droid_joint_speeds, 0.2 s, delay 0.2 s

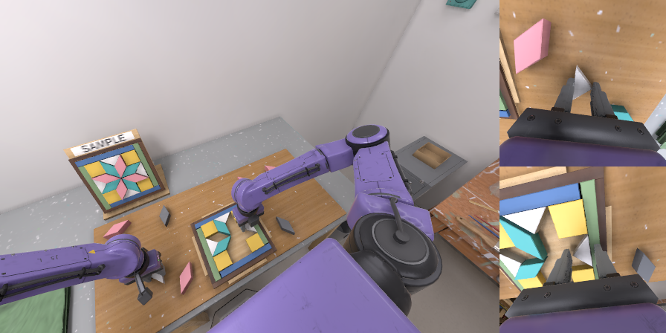R joints 81 59 68 127 -88 -83 -79, 349 -187 51, -2 0 -100, -6 -100 0, 43. L joints 115 25 32 121 -80 -46 89, 375 149 44, 0 0 -100, 14 99 0, 33. Torso joints 808. Base. Camera 115 -41 719, 53 -34 -77, -54 -84 0

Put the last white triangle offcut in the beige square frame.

[0.09, 0.55, 0.03, -0.18, 0.12, 0.10, -0.58, 0.50, -0.07, -0.22, 0.32, 0.00, 0.10, -0.19, -0.34, 1.00, 0.004, 0.000, 0.000, 0.00]
